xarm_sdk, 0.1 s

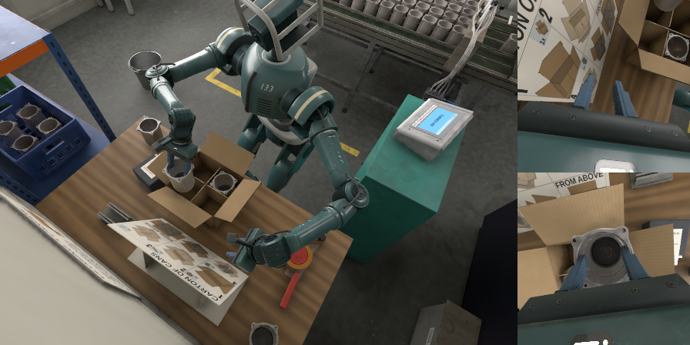R 495 34 247, 33 11 -94, 33 -95 1, 57. L 520 382 253, 22 -53 -82, -93 -37 0, 32. Base. Camera 654 595 1099, -37 -37 -85, -76 65 4
right.set_servo_cartesian([495.3, 33.6, 247.1, 179.6, -20.2, 19.2])
right.set_gripper_position(437)
left.set_servo_cartesian([519.7, 382.3, 253.1, -179.7, -35.1, -68.5])
left.set_gripper_position(249)
base.move(0.0, 0.0, 0.0)

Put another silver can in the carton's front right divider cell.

right.set_servo_cartesian([490.1, 32.0, 220.2, 179.9, -20.3, 18.8])
right.set_gripper_position(518)
left.set_servo_cartesian([519.3, 382.2, 253.4, -179.7, -35.1, -68.5])
base.move(0.1, 0.0, 0.0)
